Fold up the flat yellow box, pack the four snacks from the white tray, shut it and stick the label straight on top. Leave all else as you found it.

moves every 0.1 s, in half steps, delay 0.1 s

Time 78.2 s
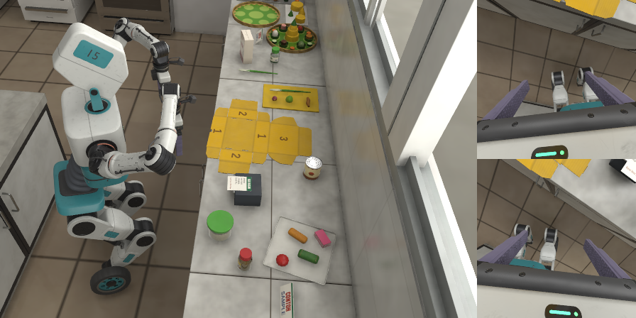C547 R452812564500600500533500405128e450759490 L434810629500600500533500405128e388756687

hold
R500494500 L500494500
R500482500e500482500 L500482500e500482500
R500464500e500464500 L500464500e500464500
R500454500e500456500 L500454500e500456500
R500450500e499456502 L500450500e499456497
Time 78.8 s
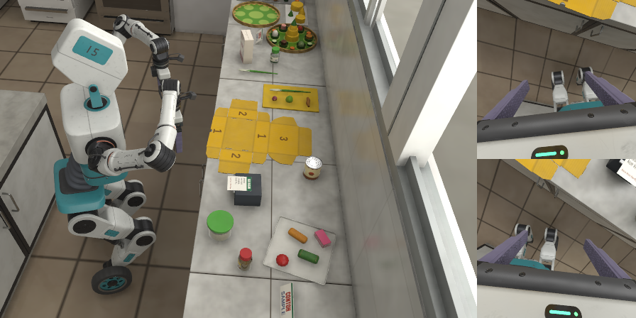C547 R452807564500600500533500405128e450755490 L434804629500600500533500405128e388752686

R500454500e499458502 L500454500e499458497
R500462500e500460500 L498460499e500460500
R500472500e501464498 L500472500e501464503
Re502478497 Le501478503
hold
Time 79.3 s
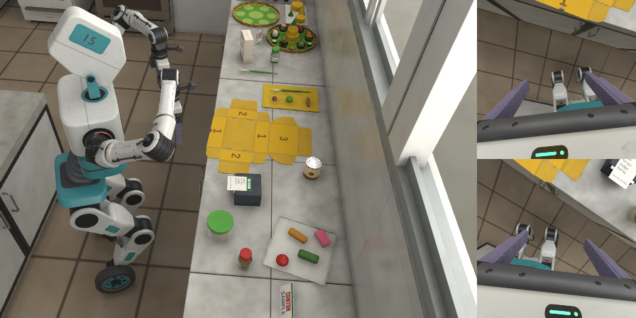C547 R452796564500600500533500405128e450742490 L434794629500600500533500405128e388739687

hold
hold
hold
hold
B500500507
B500500518
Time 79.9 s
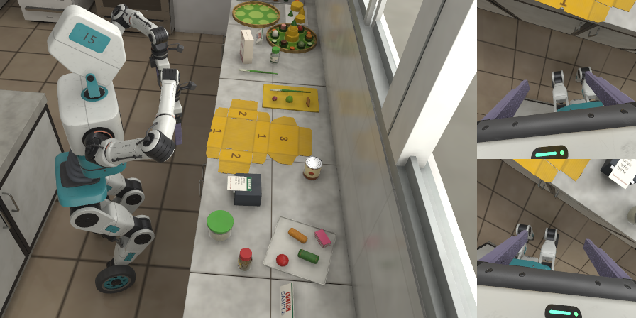C547 R452797565500600500533500406128e450742490 L434794629500600500533500406128e388740687

B500500531
B500500542
R499500502 L499500502 B500500552
B500500561
B500500568
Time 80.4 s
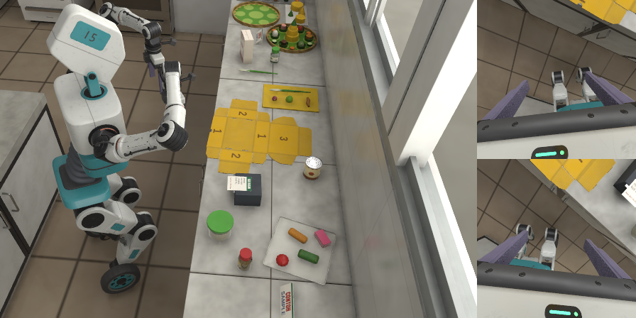C547 R453797579500600500547500412128e459742503 L425794639500600500547500411128e373740689

R501498503 B500500572
B500500575
R500500500 B500500575
B500500573
L498498499 B500500568
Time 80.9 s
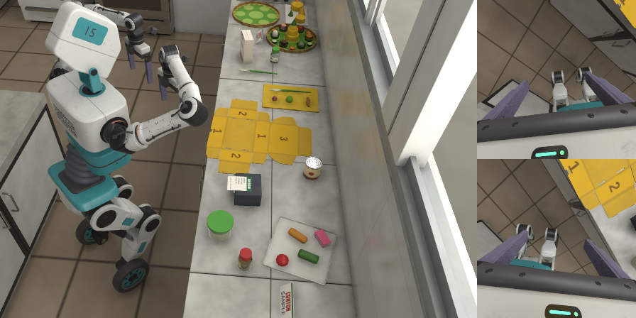C547 R447796605500600500569500428128e475742533 L404794655500600500569500428128e341740689

B500500562
L500500500 B500500554
B500500544
B500500532
R501500498 B500500520
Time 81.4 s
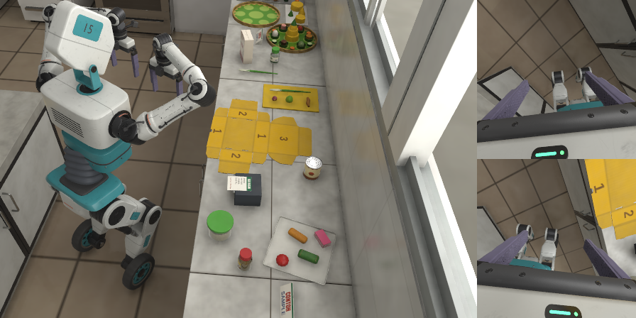C547 R439796622500600500583500444128e481742560 L386794663500600500583500444128e315740682

L503500499 B501500508
R501500498 B507500501
L503500499 B518500499
B531500500
B542500500
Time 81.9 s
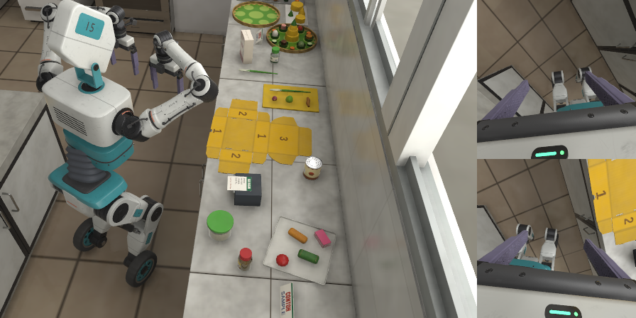C547 R440796628500600500584500446128e483742567 L387794667500600500584500446128e314739683

B551500500
B558500501
B562500501
B563500500
B561500500
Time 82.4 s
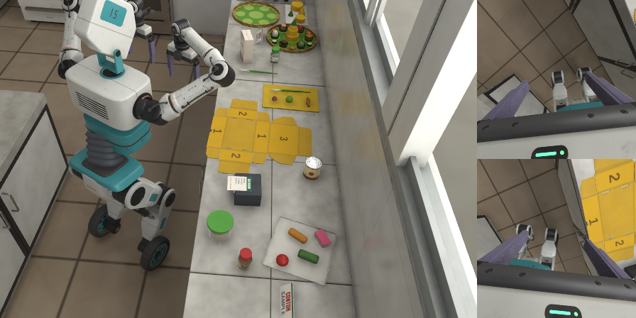C547 R457796654500600500584500446128e499742591 L403794693500600500584500446128e329739707

B557500500
B550500500
B540500500
B529500500
B516500500
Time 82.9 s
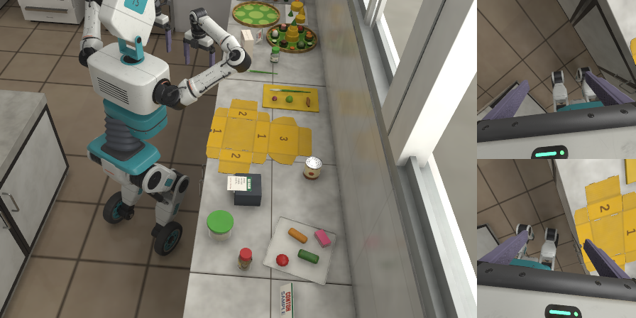C547 R472797677500600500584500446128e515742616 L418794716500600500584500446128e345740732

B505500499
B500500494
B500500485
B502500475
R503500499 B503500465
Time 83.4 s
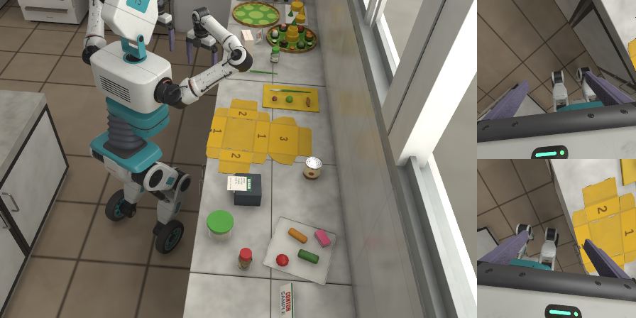C547 R475796677500600500582500443128e517742617 L422794717500600500582500443128e350739736

B504500457
B504500450
B504500443
L501500498 B505500437
B506500431
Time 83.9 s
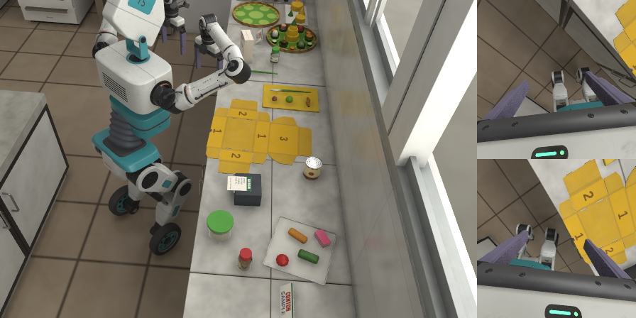C547 R484796662500600500570500429128e514742597 L440794713500600500570500429128e370739744

R501500498 B506499427
B505499423
B505500421
B506500420
L502500501 B506500420
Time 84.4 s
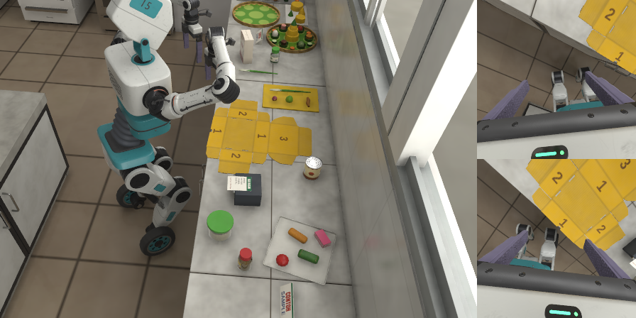C547 R492796637500600500547500412128e503743567 L464794698500600500547500412128e406739748

B506499421
B506499422
B506499425
B505500430
B504500435
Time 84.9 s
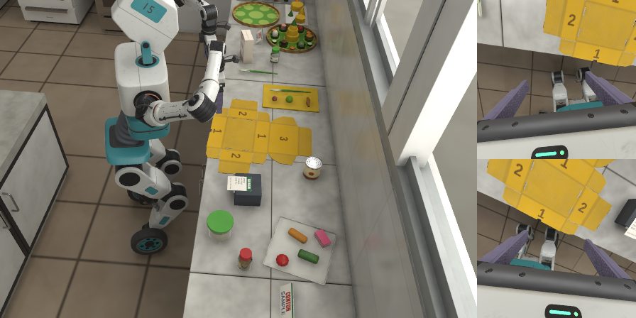C547 R493796611500600500519500402128e482743540 L484794677500600500519500402128e443739742

B504500441
B504500447
L499500502 B504500455
R501500503 B503500463
B502500472
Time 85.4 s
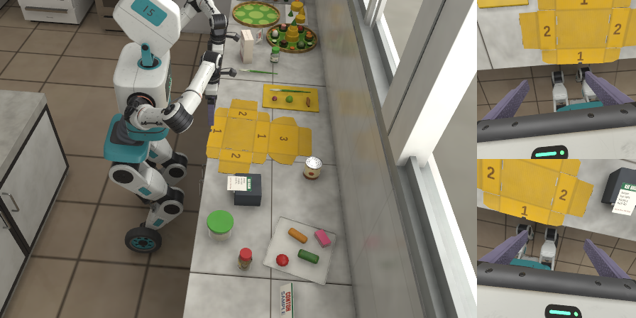C547 R488796593500600500499500400128e462743525 L493794660500600500499500400128e468739731

B501500480
B501500490
L499500502
L501500503
hold
